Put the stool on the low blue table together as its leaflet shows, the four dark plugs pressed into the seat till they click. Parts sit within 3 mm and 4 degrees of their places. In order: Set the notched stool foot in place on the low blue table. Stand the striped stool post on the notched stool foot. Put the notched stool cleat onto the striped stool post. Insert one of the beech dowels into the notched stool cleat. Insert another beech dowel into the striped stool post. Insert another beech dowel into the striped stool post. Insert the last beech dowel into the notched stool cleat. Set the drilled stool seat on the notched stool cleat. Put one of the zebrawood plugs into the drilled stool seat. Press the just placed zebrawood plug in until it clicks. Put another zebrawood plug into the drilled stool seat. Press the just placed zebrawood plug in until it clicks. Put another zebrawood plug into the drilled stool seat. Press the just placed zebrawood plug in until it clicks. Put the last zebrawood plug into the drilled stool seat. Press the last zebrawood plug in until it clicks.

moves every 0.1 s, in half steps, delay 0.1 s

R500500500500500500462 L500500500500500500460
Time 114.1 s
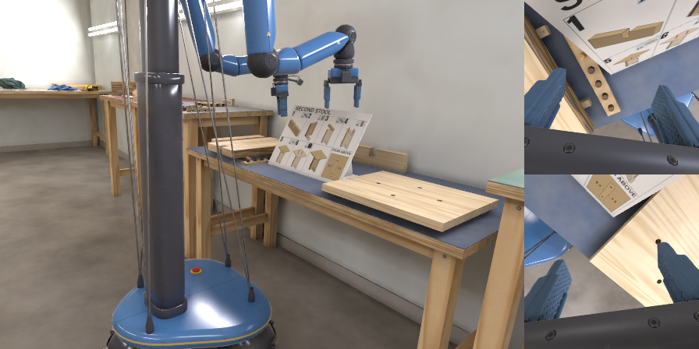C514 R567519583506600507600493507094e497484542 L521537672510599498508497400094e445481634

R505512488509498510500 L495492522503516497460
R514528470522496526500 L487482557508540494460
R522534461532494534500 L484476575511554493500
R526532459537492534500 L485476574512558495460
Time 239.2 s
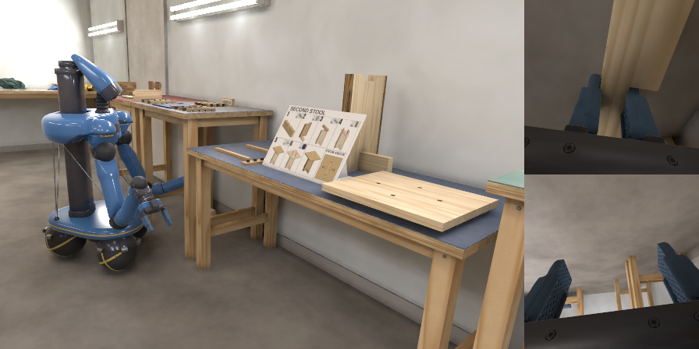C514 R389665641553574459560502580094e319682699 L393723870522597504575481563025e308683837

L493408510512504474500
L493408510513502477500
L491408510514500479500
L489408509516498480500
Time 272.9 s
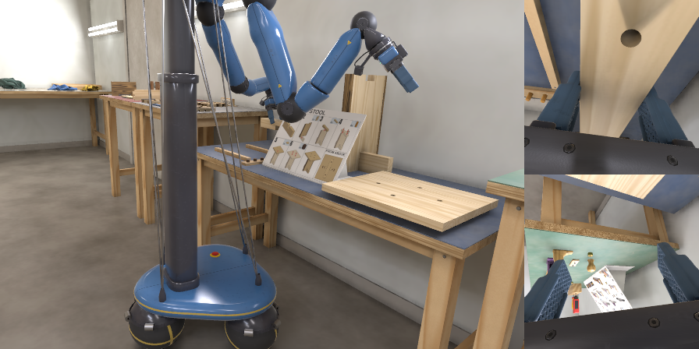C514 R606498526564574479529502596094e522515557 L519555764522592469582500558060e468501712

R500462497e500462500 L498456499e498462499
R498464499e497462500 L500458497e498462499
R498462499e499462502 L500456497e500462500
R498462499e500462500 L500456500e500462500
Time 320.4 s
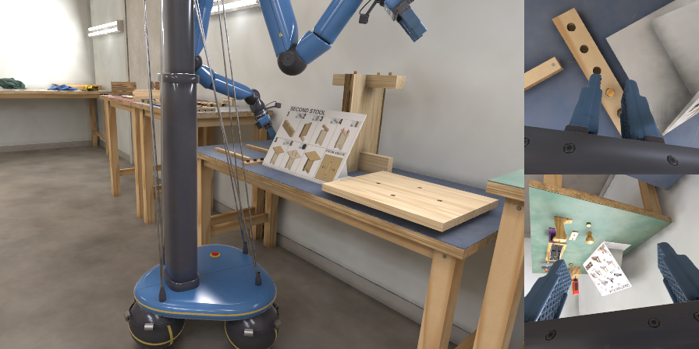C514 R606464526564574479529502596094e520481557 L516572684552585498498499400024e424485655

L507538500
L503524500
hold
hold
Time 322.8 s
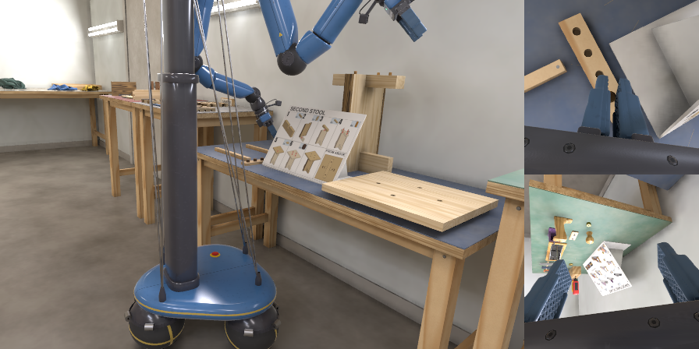C514 R606464526564574479529502596094e520481557 L518564689553585498504495400010e423484653

L568406532482498494500
L569402521485506494500
L565400510488512493500
L563396502489516492500
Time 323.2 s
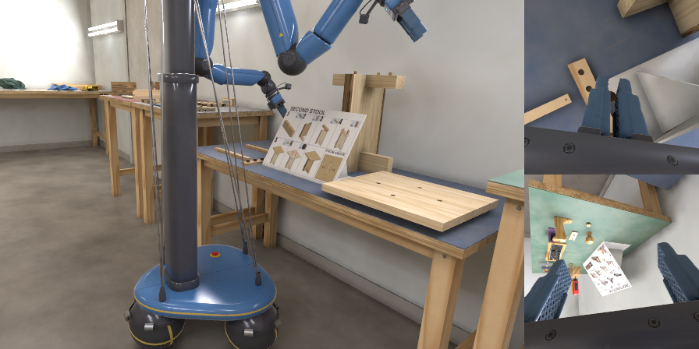C514 R606464526564574479529502596094e520481557 L534540697557581487505480402010e436486660

L560394492492520491500
L557394487493524492500
L553394482495526494500
L551392475499530494500
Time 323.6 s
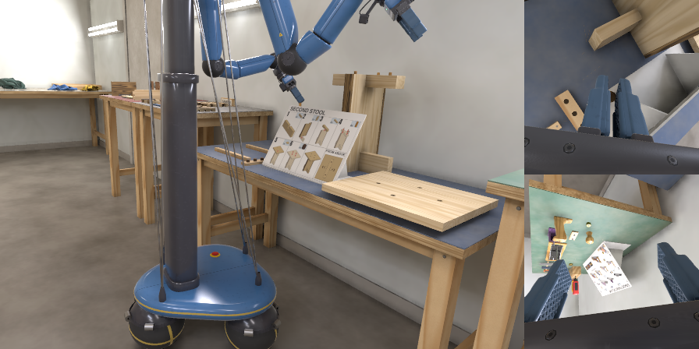C514 R606464526564574479529502596094e520481557 L547517695558576473488475404010e449486669

L547394470501532496500
L543394465504530495500
L543396462508530496500
L546400462511528498500
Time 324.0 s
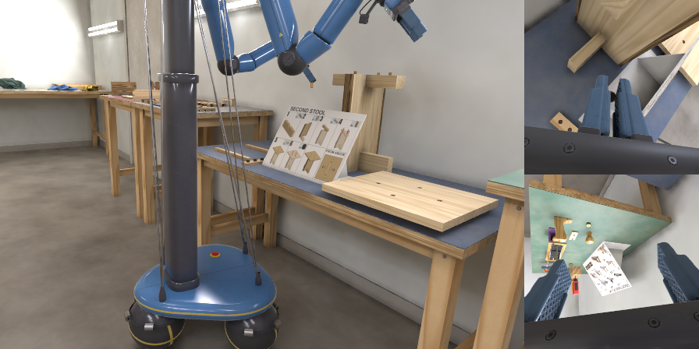C514 R606464526564574479529502596094e520481557 L557493688553575462465478409010e465482676

L558408461516520502500
L572420466519508504500
L591448480524486505500
L601478495525470503500
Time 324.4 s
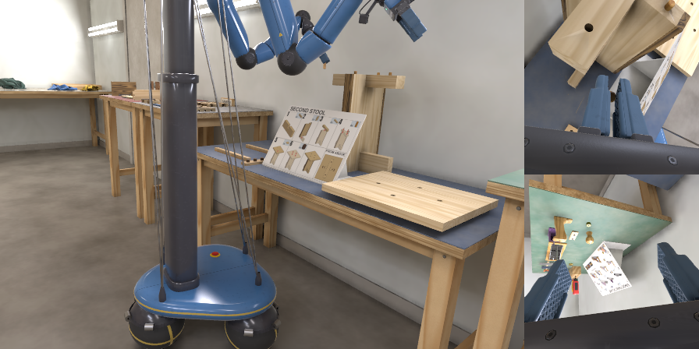C514 R606464526564574479529502596094e520481557 L572474681548581467456489411010e486473678

L579508501519474501500
L549530501511484498500
L523534502
L505528504
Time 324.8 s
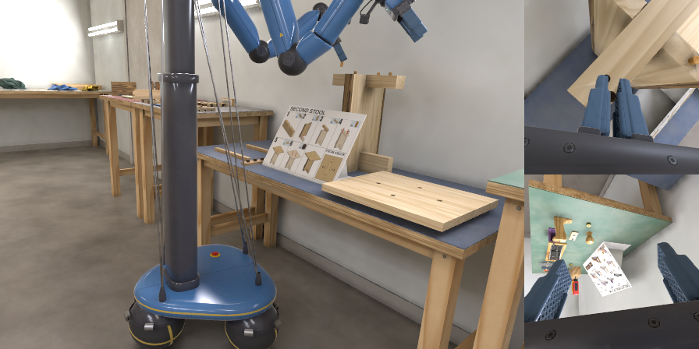C514 R606464526564574479529502596094e520481557 L587477680550585484471499404010e492470674

L498518503
hold
hold
hold
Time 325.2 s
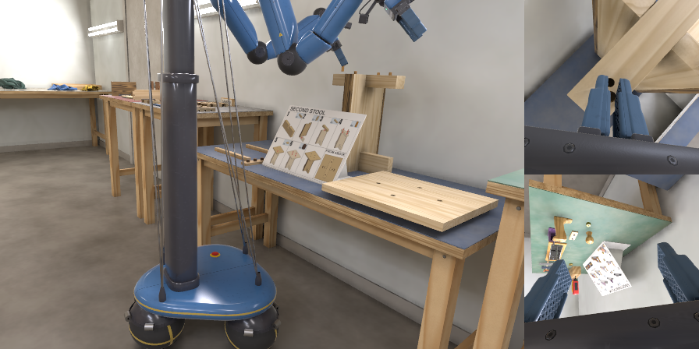C514 R606464526564574479529502596094e520481557 L587480681551585484471500404010e490471674

L501500498
L507500498
L510500497
L510502497
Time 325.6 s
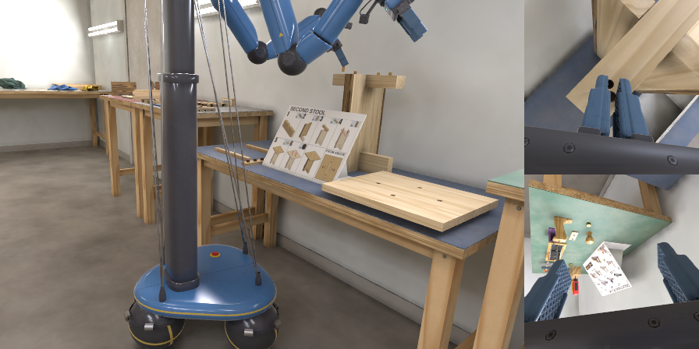C514 R606464526564574479529502596094e520481557 L588480680551585485471500404010e491470674

L510502497
L511502495
L511502495
L507504498
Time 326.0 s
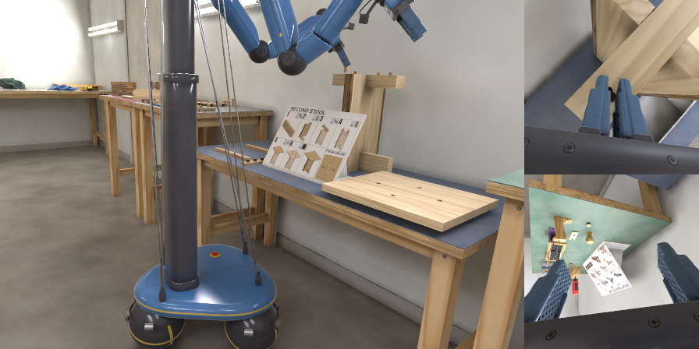C514 R606464526564574479529502596094e520481557 L591481679551585484471500404010e493469674

L501506498
L500510500
L500510500
L500510500
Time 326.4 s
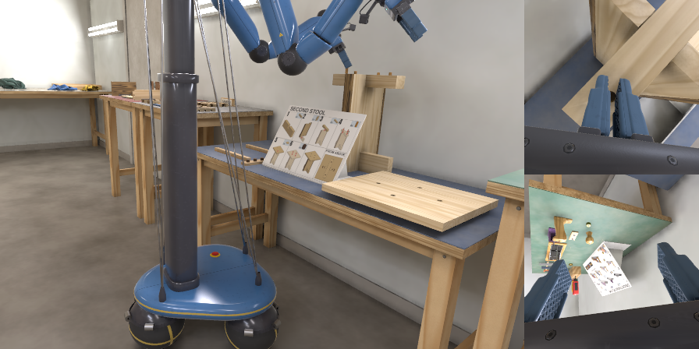C514 R606464526564574479529502596094e520481557 L591482679551585485471500404010e492469674

L500512500
L500514500
L501516498
L500512500
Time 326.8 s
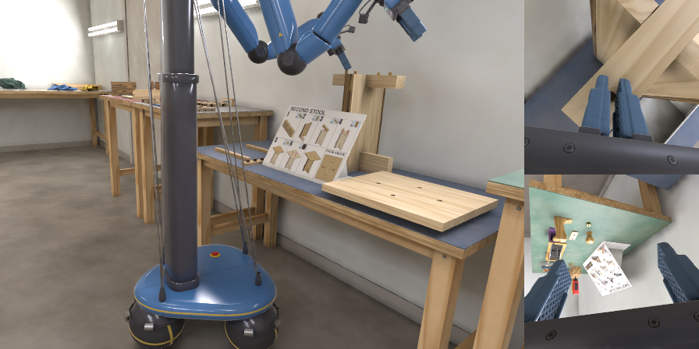C514 R606464526564574479529502596094e520481557 L591485679551585485471500404010e491470673

L500510500
L500510500
hold
L498502499
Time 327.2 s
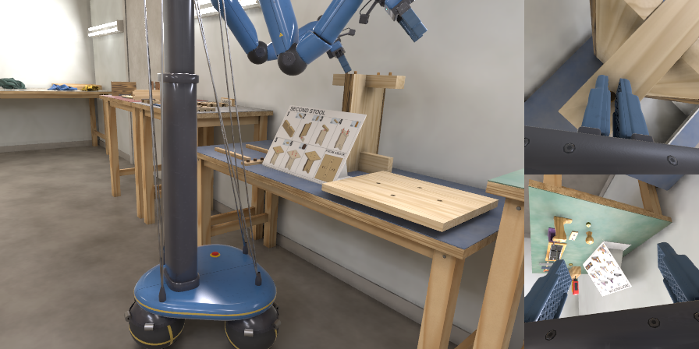C514 R606464526564574479529502596094e520481557 L591487679551585485471500404010e491471673

hold
hold
L500500500500500500514
L500494500
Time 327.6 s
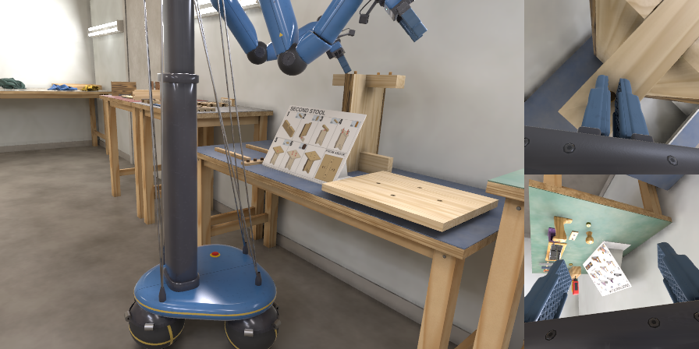C514 R606464526564574479529502596094e520481557 L591487679551585485471500404010e490471673

L497478500
L493460502
L490446503
L488440503
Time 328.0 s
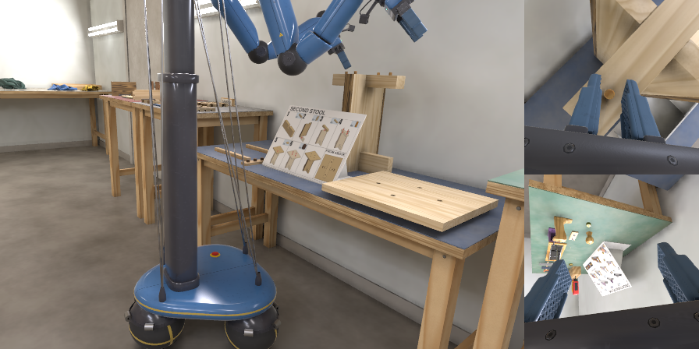C514 R606464526564574479529502596094e520481557 L590479679551585485471500404024e492469674

L486438505
L486444505
L493466502
L497488500
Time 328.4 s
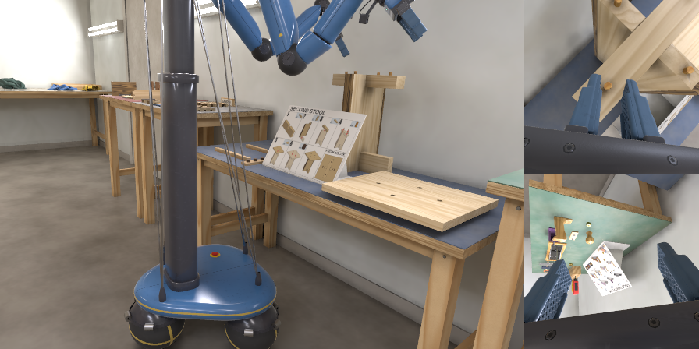C514 R606464526564574479529502596094e520481557 L587468680551585485471500404024e495467675

hold
hold
hold
B499498500
B498495501
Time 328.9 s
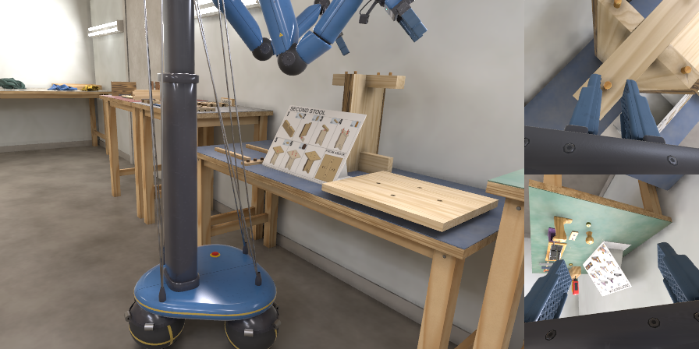C514 R606464526564574479529502596094e520481557 L587468680551585485471500404024e496467675

B497492502
B496489503
B494485504
B493482504
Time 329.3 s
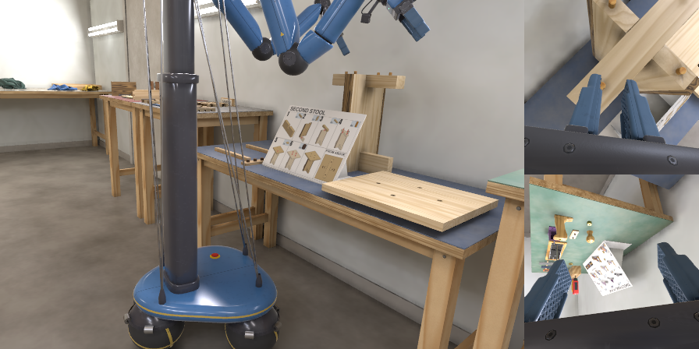C514 R607464523564574480528502596094e521481552 L587468676551585485472500404024e496467670

B492479505
B491477506
B490474507
B489471507
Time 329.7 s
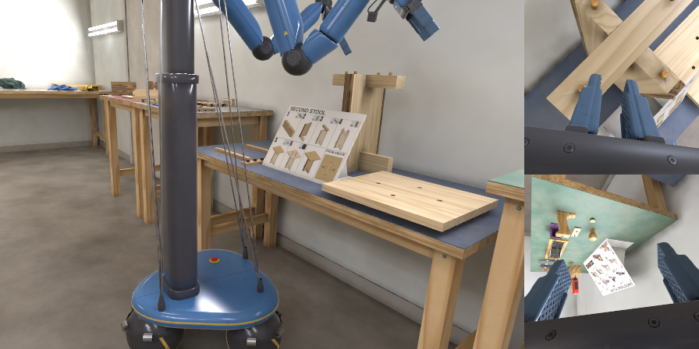C514 R610464514564574481526502596094e524481543 L588468668551585486474500403024e496467660

B488468508
B487466508
B487463509
B486461510
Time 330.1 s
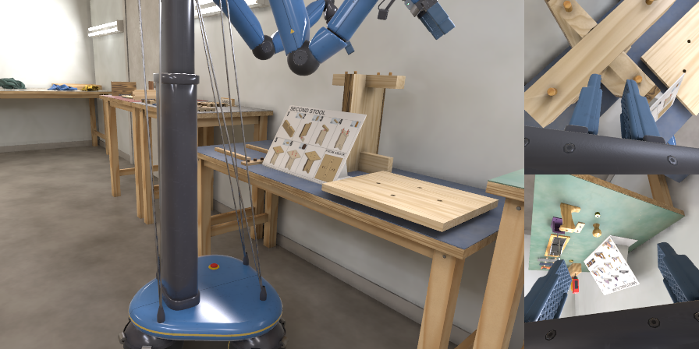C514 R615464502565574483524502597094e528481529 L588468655552585487476500403024e497467645

L501500498 B485460510
B484458510
B484457511
B483455511
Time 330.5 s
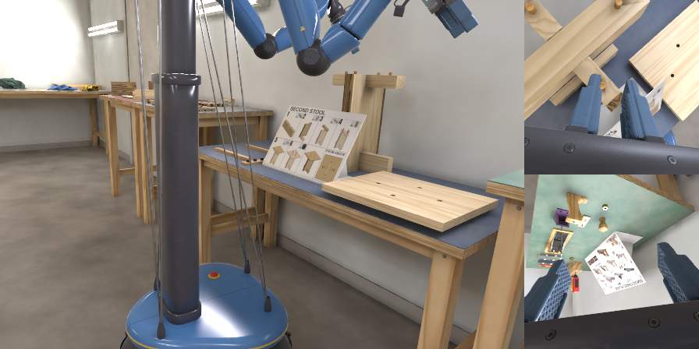C514 R621464488565574485521502598094e533481511 L590468640552585489480500402024e499467627

B483454511
B483454512
B482453512
B482453511
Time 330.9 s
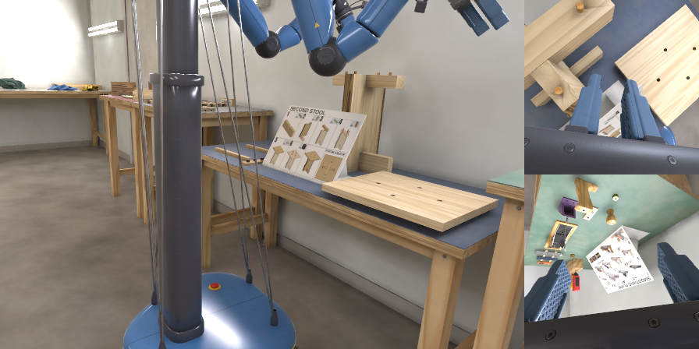C514 R629464472566574487517502599094e540481493 L592468623552585491483500401024e501467607

B482453512
B483453512
B483453512
B483454511
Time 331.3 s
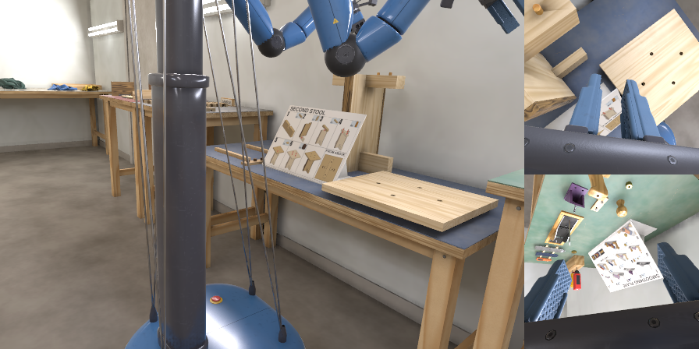C514 R637464457566574490513502599094e547481474 L594468606553585493487500401024e504467587

B482454511
B483456511
B484457511
B485458510
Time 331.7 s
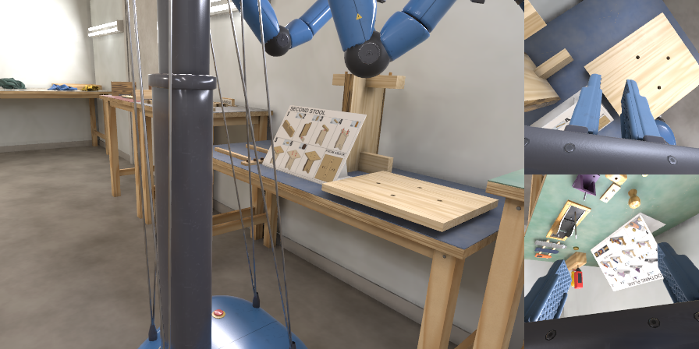C514 R645464442566574492510502599094e555481456 L597468590553585495490500400024e508467567

B485460510
B486463509
B487465509
B487467508
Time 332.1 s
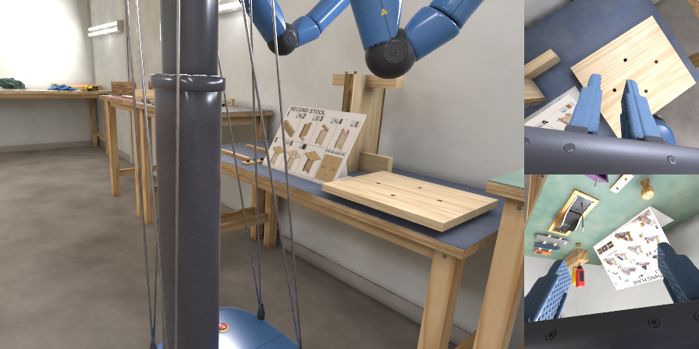C514 R652464430567574494507502600094e562481441 L601468576553585496493500400024e512467551

B488469508
B489471507
B490474506
B491477505
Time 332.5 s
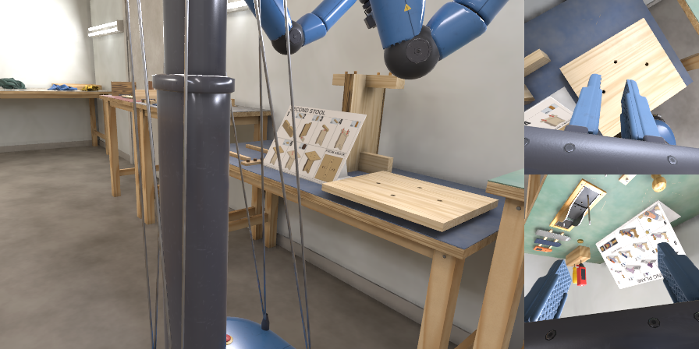C514 R658464421567574495505502600094e568481430 L603468566553585497495500400024e515467539

B493481505
B494484504
B495487503
B496490503
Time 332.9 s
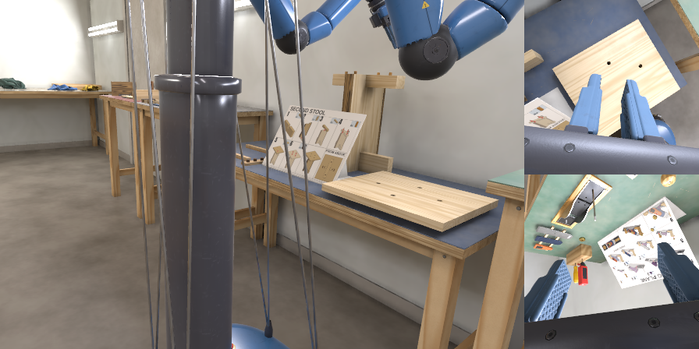C514 R662464415567574496504502600094e571481424 L605468560553585498497500400024e517467532

B497493502
B499496501
hold
hold
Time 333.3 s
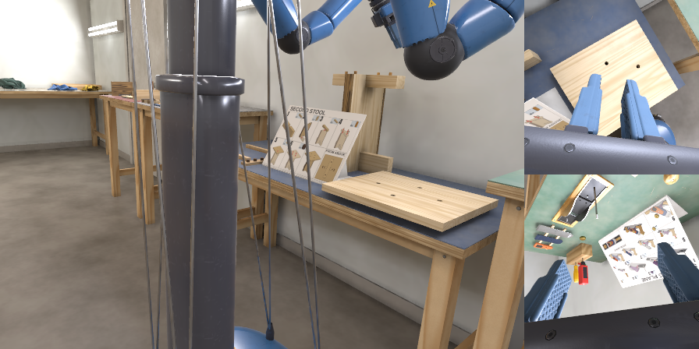C514 R663464414567574497503502600094e572481422 L605468558553585498497500400024e518467530

hold
hold
hold
hold
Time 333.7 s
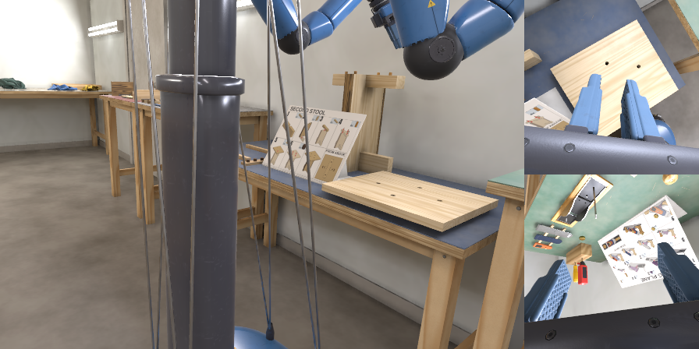C514 R663464415567574496503502600094e572481422 L605468559553585498497500400024e518467530

hold
hold
hold
E499500
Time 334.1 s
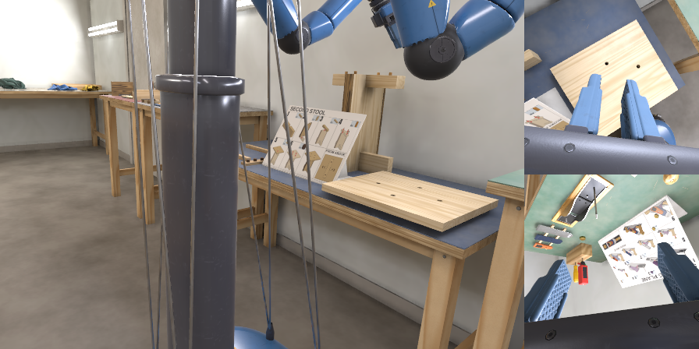C514 R663464414567574496503502600094e572481422 L605468558553585498497500400024e518467530

E487497
E472493
E465491
E474493
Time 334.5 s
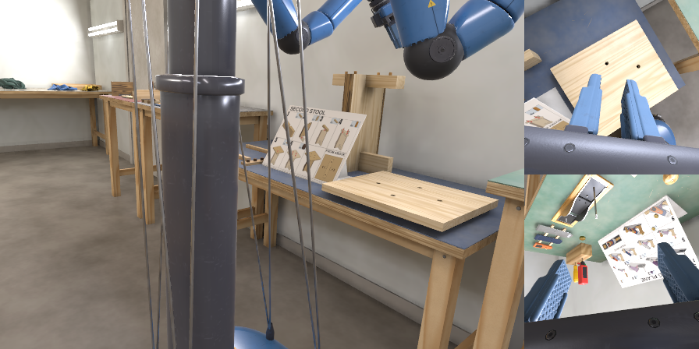C514 R663464414567574496503502600094e572481422 L605468558553585498497500400024e518467530

hold
hold
hold
hold
hold
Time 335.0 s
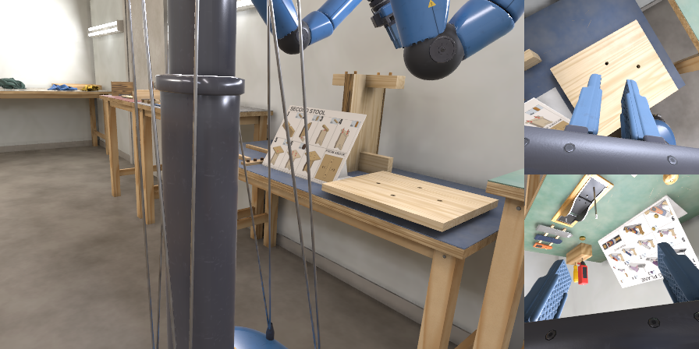C514 R663464414567574496503502600094e572481422 L605468558553585498497500400024e518467530

hold
R489502544491504492460 L490536493519512515509
R479504590484508482460 L480574486539524529500
R465506604479508475460 L474580489546526533500
R453508599477504472500 L472570498546528533500
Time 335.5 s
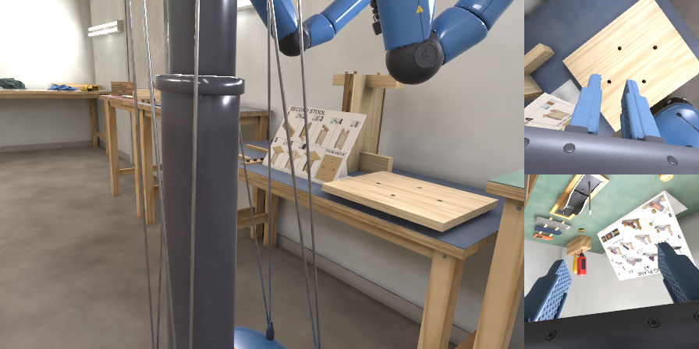C514 R658465430574565486509512599094e560485429 L602480557538591513481521404033e516469524

R445512591474498470500 L470562505546530533500
R442520585469490468460 L472558509546530533500
R440532578465482467465 L475550515545530531500
R441544574462476467500 L475546521545532531500
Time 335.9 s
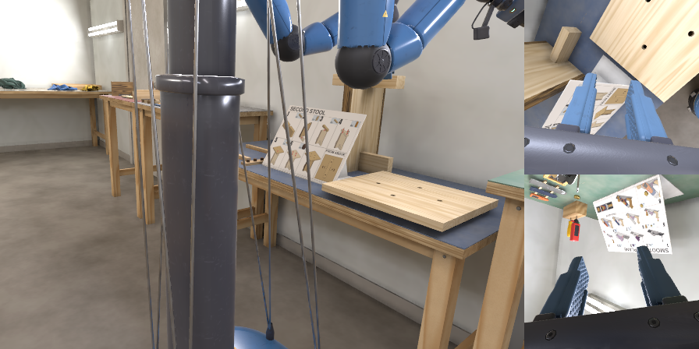C514 R645470449589541478508533594040e537486423 L596494559521590538452543424033e513473517

R444556568459470470500 L475540526545532531500
R447566562458468474500 L475538529543532530500
R449578557457466479500 L475536529542532531500
R452586551457464481500 L477532528542532531500
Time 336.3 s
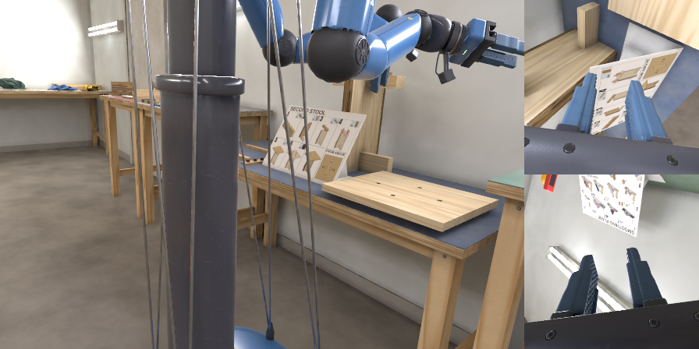C514 R633483463598516492497560580034e526483406 L590502565513577562425549455033e507477512

R453592544458466483500 L478530526542532534500
R453596538457466484500 L478528523541532536500
R453598535459466486500 L478526518538532536500
R451600531461468486500 L478526512536532537500
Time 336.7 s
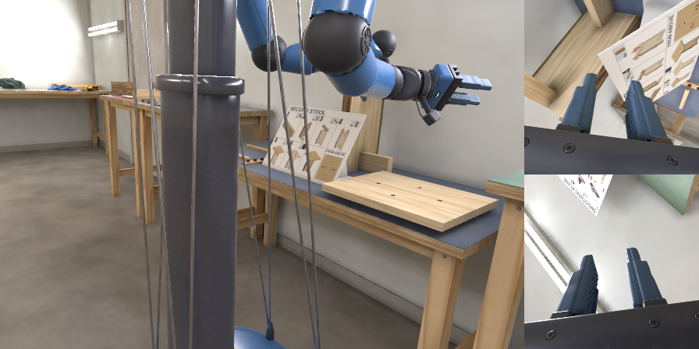C514 R622504473599504515488583554034e525480398 L585509570513559580406534490033e499480509

R451600531460468484500 L479528505538532538500
R450598533460466484500 L480528501537532540500
R447596536461464483500 L481526496535530541500
R443594540463462481500 L481526491535530541500
